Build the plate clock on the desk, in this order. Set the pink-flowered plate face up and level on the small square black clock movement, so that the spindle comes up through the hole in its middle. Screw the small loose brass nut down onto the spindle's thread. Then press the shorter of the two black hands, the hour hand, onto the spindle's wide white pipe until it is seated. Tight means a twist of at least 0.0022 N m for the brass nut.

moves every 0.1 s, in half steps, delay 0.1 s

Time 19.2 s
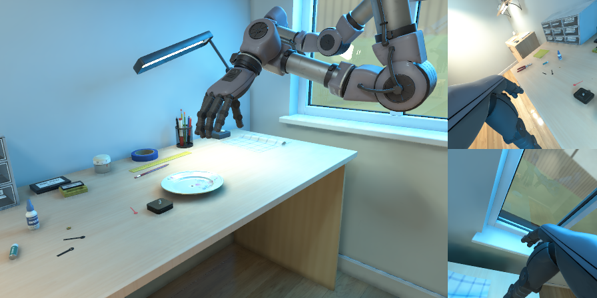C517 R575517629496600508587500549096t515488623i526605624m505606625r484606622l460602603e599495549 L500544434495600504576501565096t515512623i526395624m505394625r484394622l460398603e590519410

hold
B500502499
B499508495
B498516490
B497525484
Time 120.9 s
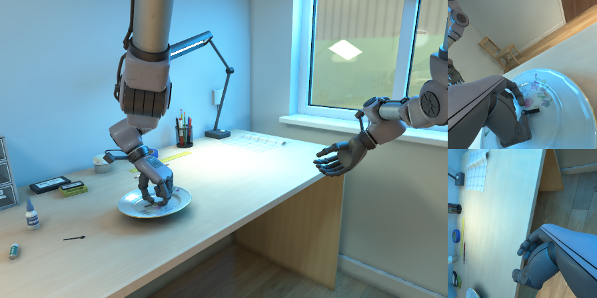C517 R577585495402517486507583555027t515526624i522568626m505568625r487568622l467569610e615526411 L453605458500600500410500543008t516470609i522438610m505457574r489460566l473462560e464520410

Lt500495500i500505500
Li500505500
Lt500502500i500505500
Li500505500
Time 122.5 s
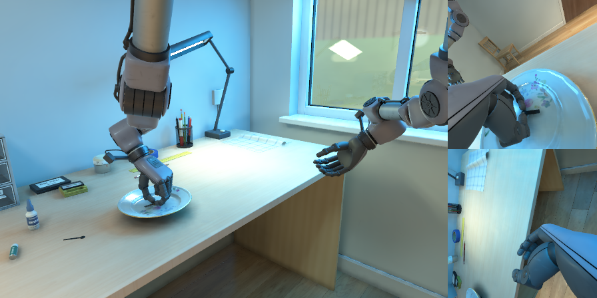C517 R577585495402517486507583555027t515526624i522568626m505568625r487568622l467569610e615526411 L453605458500600500410500543000t515467608i521446610m505457568r489459561l473461555e464520410

hold
R500500500 L500494500
L500494500
hold
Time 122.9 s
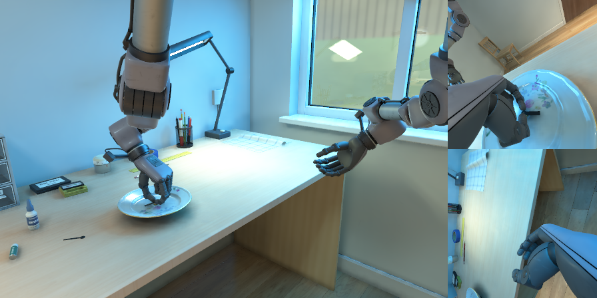C517 R577585495402517486507583555027t515526624i522568626m505568625r487568622l467569610e615526411 L453604459500600500410500543000t515467608i521447610m505457568r489459561l473461555e464520409

L500498500
hold
hold
L500490500t502496499
L498478498
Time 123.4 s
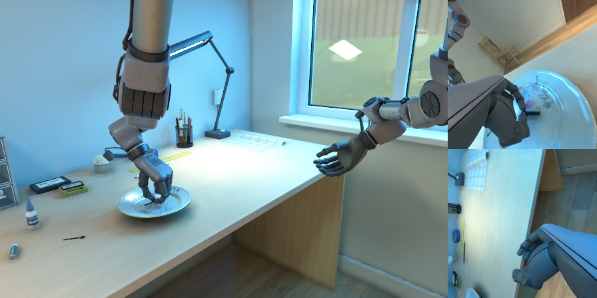C517 R577585495402517486507583555027t515526624i522568626m505568625r487568622l467569610e615526411 L453603459500600500410500543000t515467608i521447610m505457568r489459561l473461555e464520409

L491468489
L483466478
L463474455
L445486437
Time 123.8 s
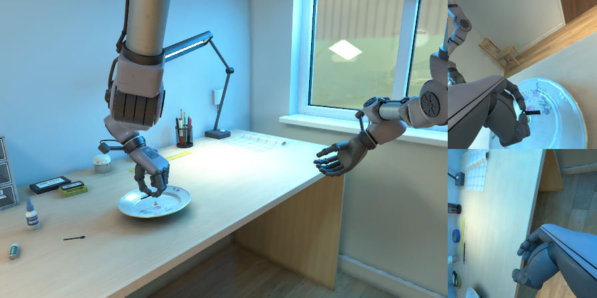C517 R577585495402517486507583555027t515526624i522568626m505568625r487568622l467569610e615526411 L450596455500600500410500543000t515466609i521446610m505457568r488459561l473461555e462522403

L435494423i500504498
L431498419t501497499i500503498
L430500417
L428502415
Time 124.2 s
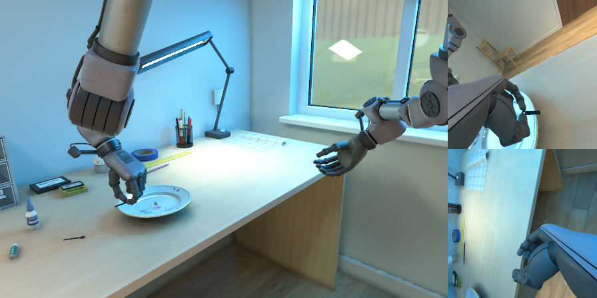C517 R577585495402517486507583555027t515526624i522568626m505568625r487568622l467569610e615526411 L437595439500600500410500543000t515466609i521446610m505457568r488459561l473461555e451522388

L430502417
L435504421
L444516433
L451530442
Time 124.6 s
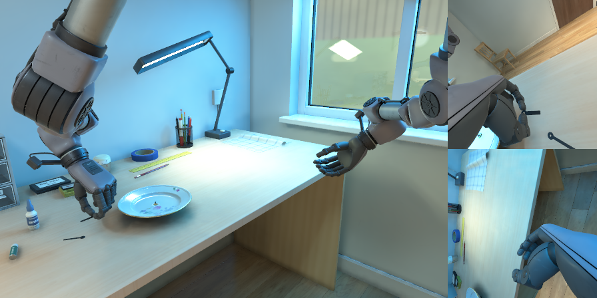C517 R577585495402517486507583555027t515526624i522568626m505568625r487568622l467569610e615526411 L422596422500600500410500543000t515466609i521446610m505457568r488459561l473461555e438517374

L465544457
L474552469
L484546482
L489534489
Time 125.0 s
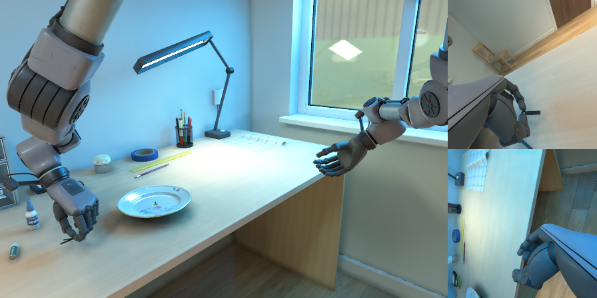C517 R577585495402517486507583555027t515526624i522568626m505568625r487568622l467569610e615526411 L415605414501600500410501543000t515466609i521446610m505457568r488459561l473461555e437516374

L495522493t501496498m500500499r500500499
L498518498i500503499
L500510500
hold
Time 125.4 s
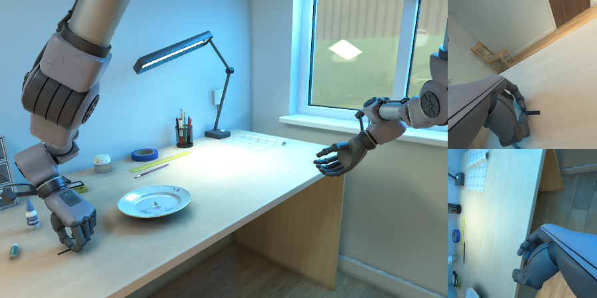C517 R577585495402517486507583555027t515526624i522568626m505568625r487568622l467569610e615526411 L414610412500600500410501543000t515466609i521446610m505457568r488459560l473461555e439517379

Lt501497499r500500501
hold
Lt501498499i500502498
L500502500t500499500i500501500r500500499
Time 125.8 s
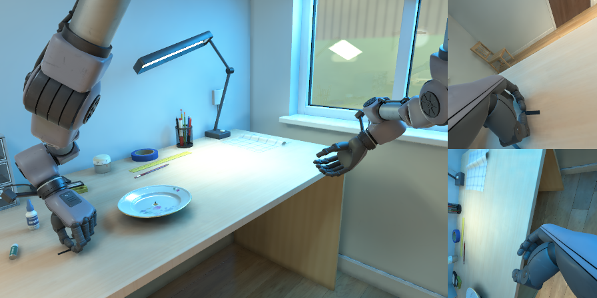C517 R577585495402517486507583555027t515526624i522568626m505568625r487568622l467569610e615526411 L414610413500600500410500543000t515466609i521446610m505457568r488459561l473461555e439517379

Lt500501500i500499500r500500499
hold
Lt500502500i500498500
hold
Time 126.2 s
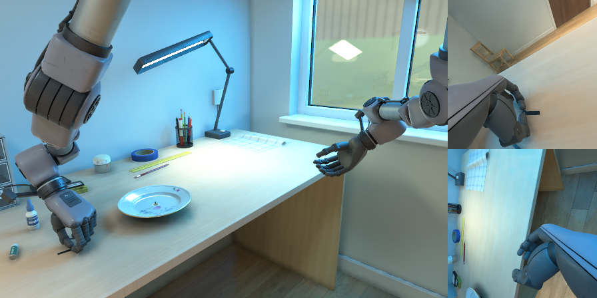C517 R577585495402517486507583555027t515526624i522568626m505568625r487568622l467569610e615526411 L414610413500600500410500543000t515467608i521446610m505457568r488459560l473461555e439517380

Lt500504500i500496500
Lt500508501i501490500m500500502r500500502l500500501
Lt500508501i501489500m500500504r500501504l500501503
Lt500506500i501491500m500500505r500501505l500501504
Lt500506500i500497500m500500504
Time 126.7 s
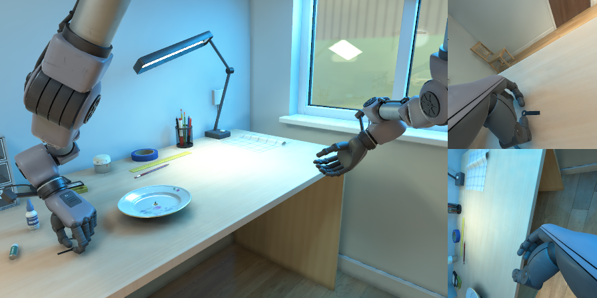C517 R577585495402517486507583555027t515526624i522568626m505568625r487568622l467569610e615526411 L414610413500600500410500543011t515473608i522437610m505457570r489459562l473462556e439517380

Lt500505500r500500502
Lt500499500m500500502l500500501
Lt500496499i500502499m500499500
L500498500t501494499i500504499m500500497r500500497l500500498
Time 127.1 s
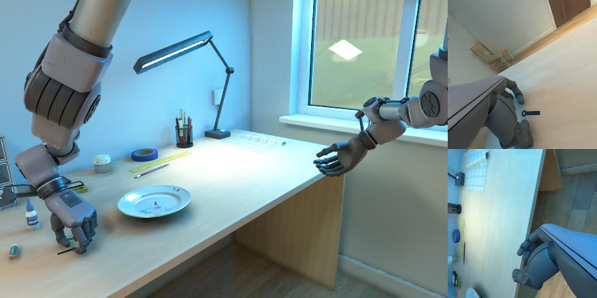C517 R577585495402517486507583555027t515526624i522568626m505568625r487568622l467569610e615526411 L414610412500600500410500543018t515478608i523434609m505457574r489460565l473462559e439517380

L500482502500498500500
L502466502500490500500t500497499i500503499m500500497r500500497
L503456506500468502500t499500501i500498501m500500503r500500503l500500502
L509456511500446500500
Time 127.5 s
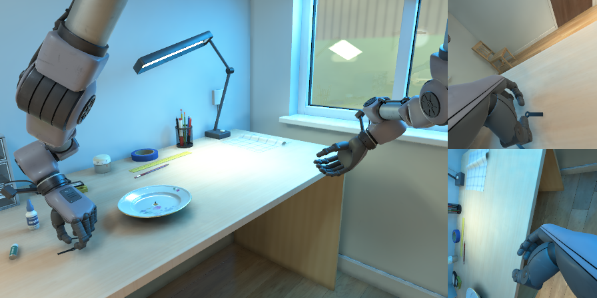C517 R577585495402517486507583555027t515526624i522568626m505568625r487568622l467569610e615526411 L415607413500600500408500540010t516472607i522437608m505457571r489460562l473462557e437516375

L514454516500430498500t500501501
L520456521502422498500
L521466523502420498500
L523476525502416498500
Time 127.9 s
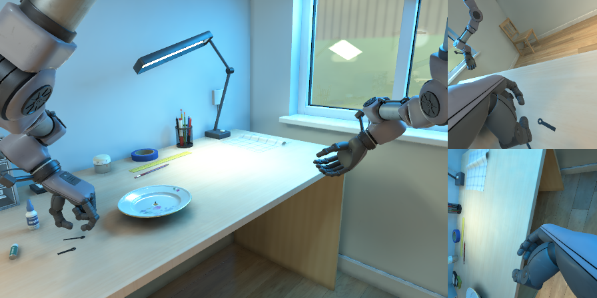C517 R577585495402517486507583555027t515526624i522568626m505568625r487568622l467569610e615526411 L417598416499600499400499496012t515473608i523435609m505457574r489460566l473462559e428507360

L521486527502418498500
L523492529502416498500
L525496529502418500500
L525498529500418500500
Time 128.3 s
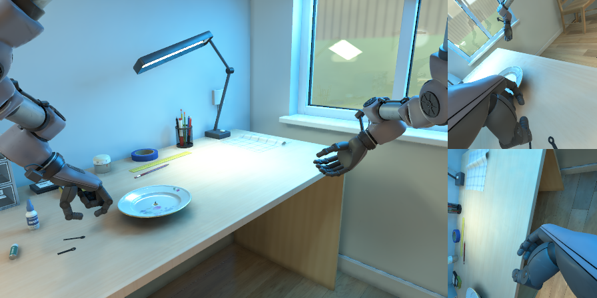C517 R577585495402517486507583555027t515526624i522568626m505568625r487568622l467569610e615526411 L422594421500600499420499441012t516473608i523435609m505457574r489460566l473462559e424499348

L527500529502418500500
L526498531502418500500
L526498533504416500500
L526498533504416502500
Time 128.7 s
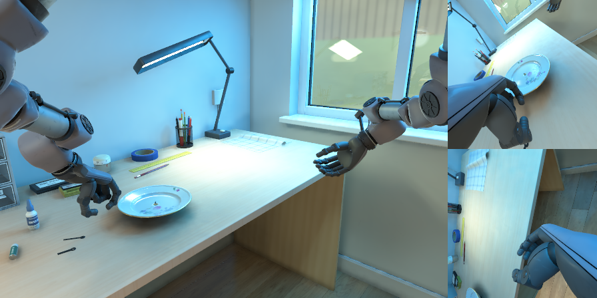C517 R577585495402517486507583555027t515526624i522568626m505568625r487568622l467569610e615526411 L427594427501600498465498406012t516473608i523435609m505457574r489460566l473462559e432503339

L526498531502418502500
L526498531502418502500
L524500533502418502500
L526502533500418502500
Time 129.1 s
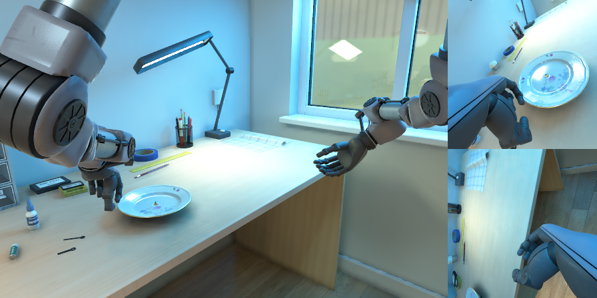C517 R577585495402517486507583555027t515526624i522568626m505568625r487568622l467569610e615526411 L432593434501600499524499403012t516473608i523435609m505457574r489460566l473462559e454516336

L526502531500418502500
L524502531500418502500
L524502531500418502500
L526502533500418502500
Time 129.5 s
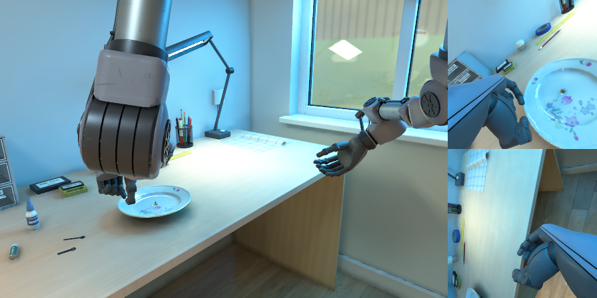C517 R577585495402517486507583555027t515526624i522568626m505568625r487568622l467569610e615526411 L438593440501600500574499432012t516473608i523435609m505457574r489460566l473462559e476526346

L526502531498420502500
L526502531498418502500
L526502533498416502500
L526504531498418502500
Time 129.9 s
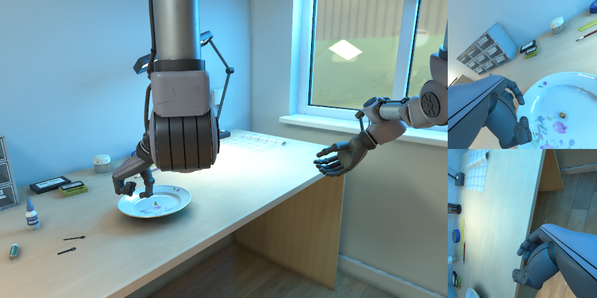C517 R577585495402517486507583555027t515526624i522568626m505568625r487568622l467569610e615526411 L443594446501600500599499485012t516473608i523435609m505457574r489460566l473462559e489531365

L524504531498418500500
L523506529500418500500
L523512529500418500500
L523518527498422500500
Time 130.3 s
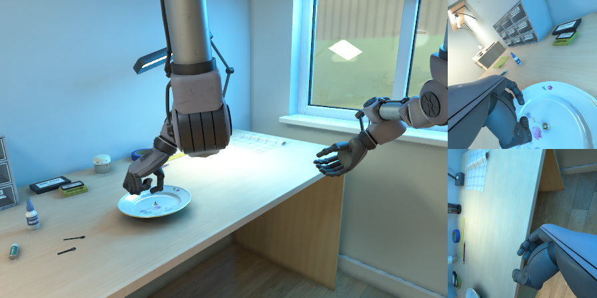C517 R577585495402517486507583555027t515526624i522568626m505568625r487568622l467569610e615526411 L448595452500600501590500543012t516473608i523435609m505457574r489460566l473462559e493530386

L519524523498430500500
L512526516498444500500
L507530507498466500500
L503528504500486498500
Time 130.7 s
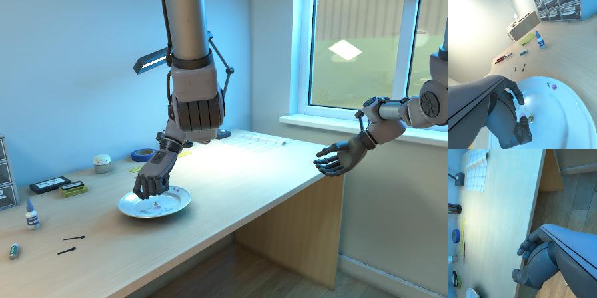C517 R577585495402517486507583555027t515526624i522568626m505568625r487568622l467569610e615526411 L452599457500600500558500581012t516473608i523435609m505457574r489460566l473462559e490526405

L502518500500496498500
hold
hold
hold
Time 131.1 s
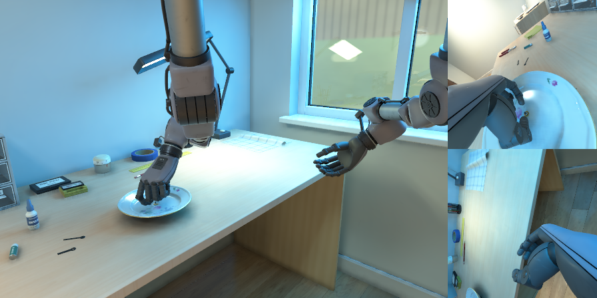C517 R577585495402517486507583555027t515526624i522568626m505568625r487568622l467569610e615526411 L452603457500600499552500585012t516473608i523435609m505457574r489460566l473462559e488524408

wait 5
L498508502t500499500i500501500
L498512502t500497500
L500510502t500499500
L500506500t500497499i500502499m500500499r500500499l500500499
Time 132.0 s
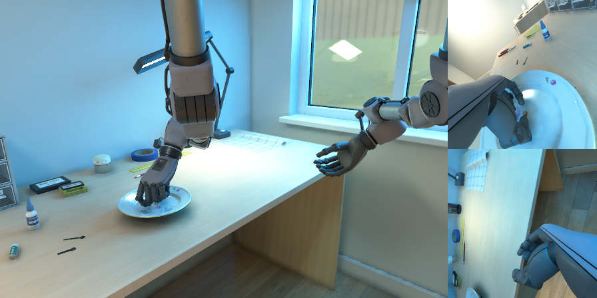C517 R577585495402517486507583555027t515526624i522568626m505568625r487568622l467569610e615526411 L452605458500600499553500585011t516472608i522436609m505457574r489460566l473462559e488524409

Lt499500500i500501500m500500501r500500501l500501500
Lt500497500i500504500m500500501r500500501
Lt500497501i500504501m500500501l500500501
Lt500496500i499505500
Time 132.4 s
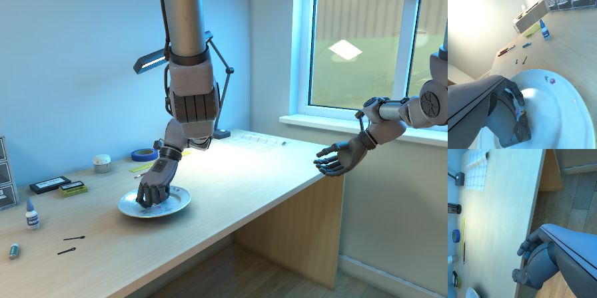C517 R577585495402517486507583555027t515526624i522568626m505568625r487568622l467569610e615526411 L452605458500600500553500585008t515470608i522437609m505457575r489460566l473463559e488523410

Lt500497500i500505500m500500499r500500499
Lt500497500i500505500
Lt500497500i499505500
Lt500502500i499505500
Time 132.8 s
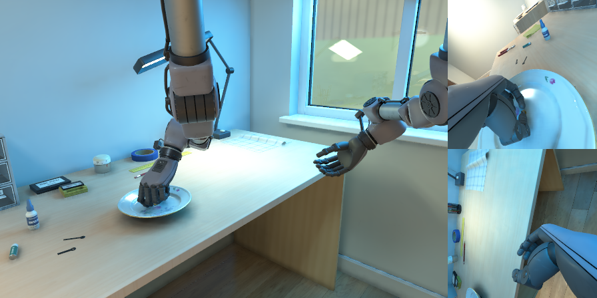C517 R577585495402517486507583555027t515526624i522568626m505568625r487568622l467569610e615526411 L452605458500600500553500585000t515466608i522444610m505456574r489460566l473462560e488523410

Lt500501500i500503500
Lt501498498i500502498l500500499
Lt501494497i500503497m500500497r500500497l500500497
L502502500500502500500t501492497i500505496
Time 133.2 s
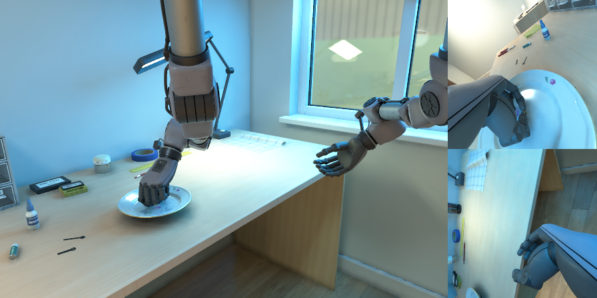C517 R577585495402517486507583555027t515526624i522568626m505568625r487568622l467569610e615526411 L452605457500600500553500585000t515466608i521447610m505457574r489460566l473462560e488523409

L500500500500516500500m500500497r500500497l500500497
L500500500500532500500i499507496m500500497r500500497l500500498
L500500500500548500500m500500497l500500498
L500500500500560500500m500500497r500500497l500500498
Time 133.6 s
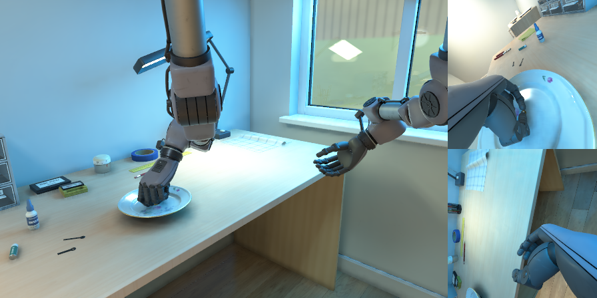C517 R577585495402517486507583555027t515526624i522568626m505568625r487568622l467569610e615526411 L452605458500600499562500578000t515465608i521446610m505456570r489460562l473462556e489525407

L500502498500566500500m500500497r500499497l500500498
L498500498502564500500
L498500498502540502500m500500497r500499498l500499498
L498500500500516502500
